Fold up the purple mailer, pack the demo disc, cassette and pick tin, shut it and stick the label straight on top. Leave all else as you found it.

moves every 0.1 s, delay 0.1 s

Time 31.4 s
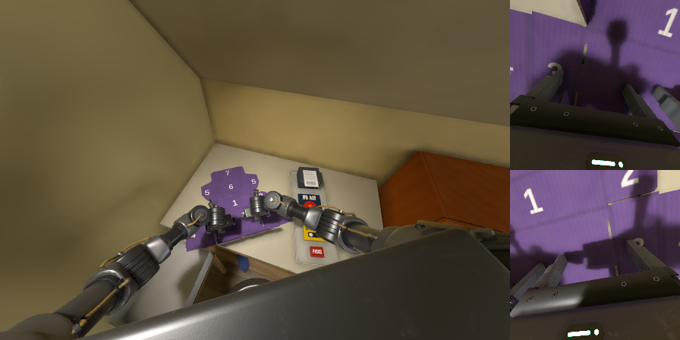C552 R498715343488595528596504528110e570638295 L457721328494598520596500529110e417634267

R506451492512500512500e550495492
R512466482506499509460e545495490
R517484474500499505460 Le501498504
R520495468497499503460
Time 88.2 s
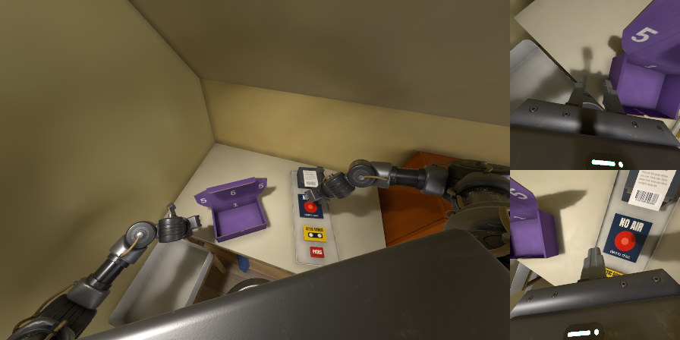C553 R567682348481593531595509531000e631588303 L431691320500590544595486529030e388635237

R561527506494525494500 L501499500
R560527506495524494500
R557529507495523494500
R545536508496518495500
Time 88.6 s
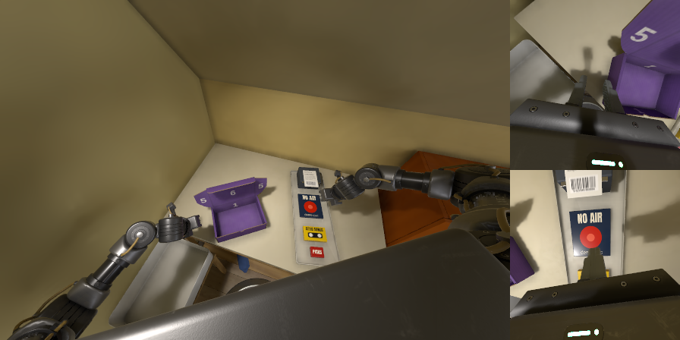C553 R587691350496596528600503503000e633589300 L431691320500590544595486529030e388635238

R529542510497512496500
R514544510499505498500
R505540510500502499500e480523508
R501526506
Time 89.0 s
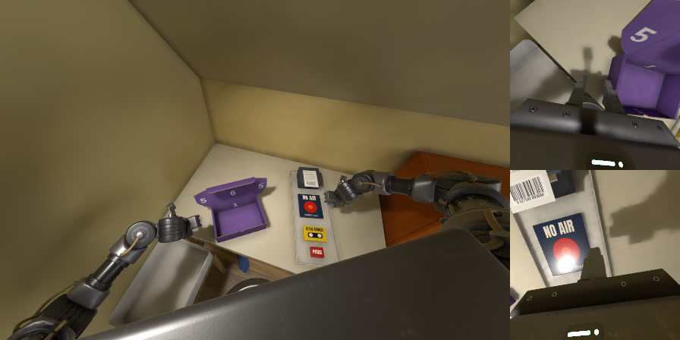C553 R596708353502597525600500491000e627598302 L431691320500590544595486529030e388635237

hold
hold
hold
hold
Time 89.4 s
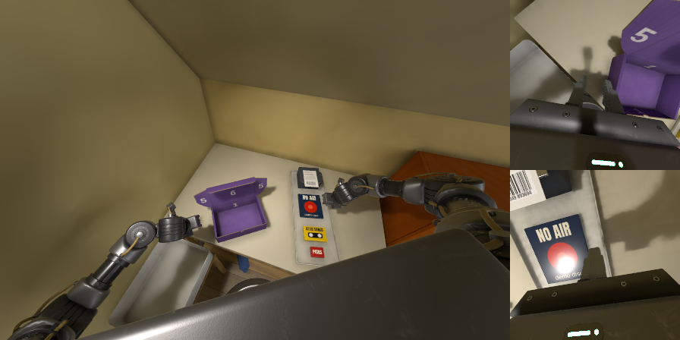C553 R596710354502597526600500491000e625599303 L431691320500590544595486529030e388635238

R499501501 L499501500
R499503502
R498513505500499500500
R499524509
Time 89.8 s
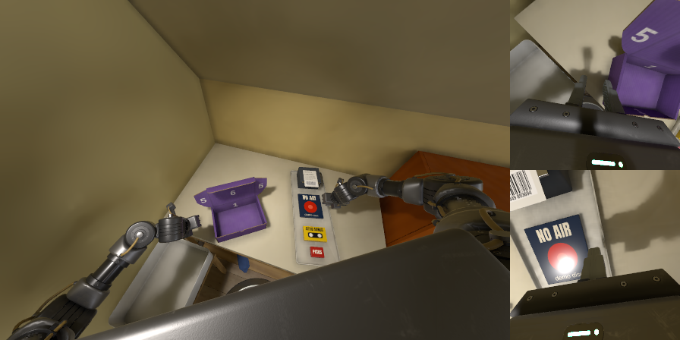C553 R595712355502597526600500492000e624600303 L430691320500590544595486529030e388635237

R499528509
R500524507
R501513503 L501499500
hold
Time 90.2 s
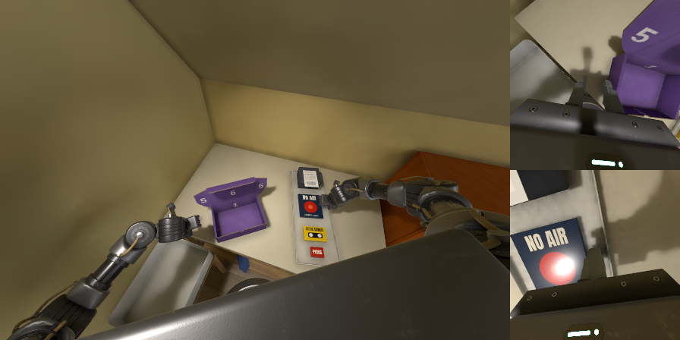C553 R595721358502597525600500492000e617607305 L430691320500590544595486529030e388635237

hold
L500500500
R499501501 L499501500
hold
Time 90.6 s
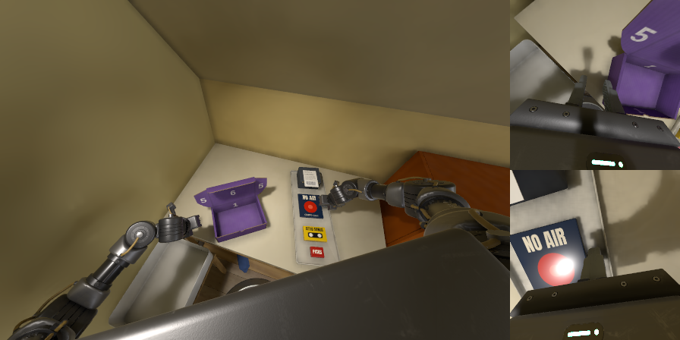C553 R595721358502597526600500492000e617607305 L431691320500590544595486529030e388635238

hold
R491501501
R482501502
R475501502
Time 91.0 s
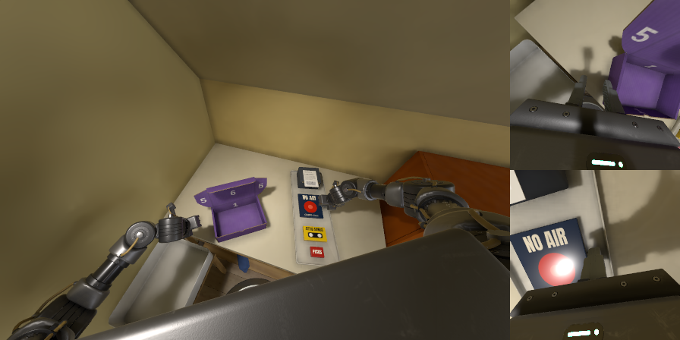C553 R593721358503597526600499492000e616607306 L430691320500590544595486529030e387635238

R475501502
R479501502
R484501502
R491501501
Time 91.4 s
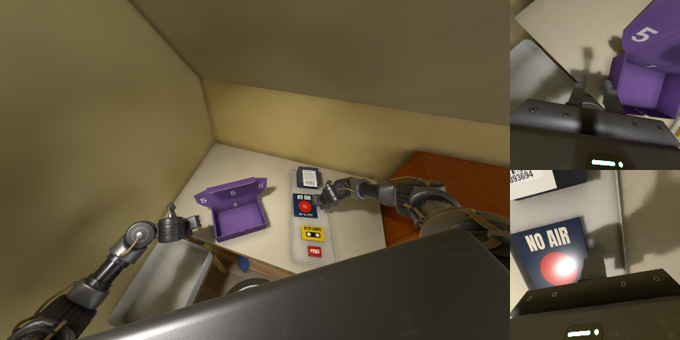C553 R585721359502597526600500492000e613609307 L430691320500590544595486529030e388635237

hold
R499500500500500502500
R499497500500500503500 L501499501
R500493500501500504500
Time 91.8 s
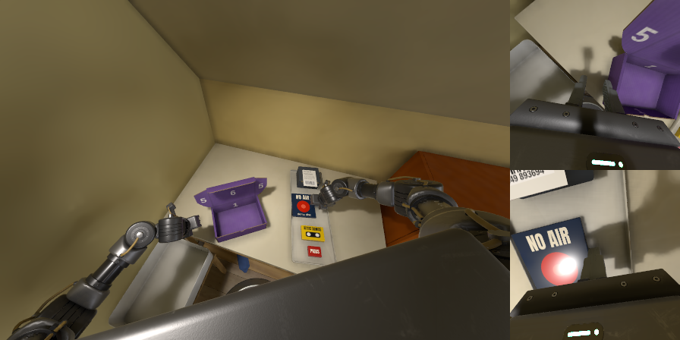C553 R584720359501597525600501492000e613609307 L430691320500590544595486529030e388635237

R500490500501500505500
R499488500501500508500e513489497
R498486500501500510500
R497483500501500512500
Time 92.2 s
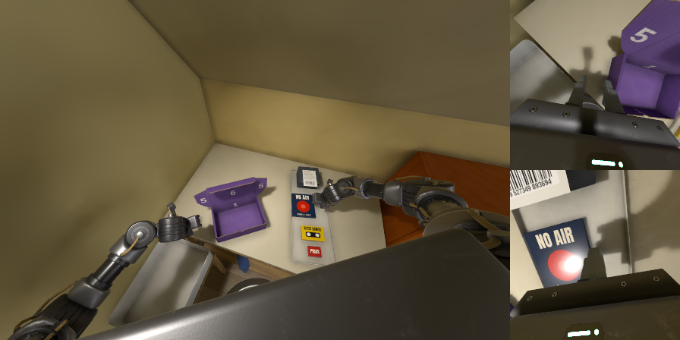C553 R583716359490596527599513492000e618606305 L431691320500590544595486529030e388635238

R496481500500500513500
R493479501501500515500
R491479501501500516500
R489479500501500517500
